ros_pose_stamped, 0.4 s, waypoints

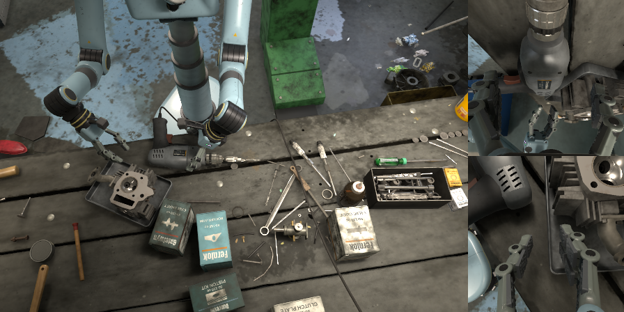R 564 -174 70, 34 52 -79, 89 -45 9, 36. L 573 46 83, -2 -56 -83, 100 -9 3, 104. Camera 1063 175 1019, -45 0 -90, 5 100 -2
right_pose: {position: {x: 0.5636, y: -0.1739, z: 0.0697}, orientation: {x: -0.798, y: -0.507, z: -0.299, w: 0.133}}
right_gripper: {position: 0.0364}
left_pose: {position: {x: 0.5730, y: 0.0462, z: 0.0826}, orientation: {x: 0.708, y: 0.641, z: -0.207, w: 0.211}}
left_gripper: {position: 0.1035}

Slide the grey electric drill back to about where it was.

right_pose: {position: {x: 0.5819, y: -0.1520, z: 0.0292}, orientation: {x: -0.795, y: -0.510, z: -0.298, w: 0.135}}
left_pose: {position: {x: 0.5634, y: 0.0029, z: 0.0155}, orientation: {x: 0.709, y: 0.646, z: -0.212, w: 0.189}}
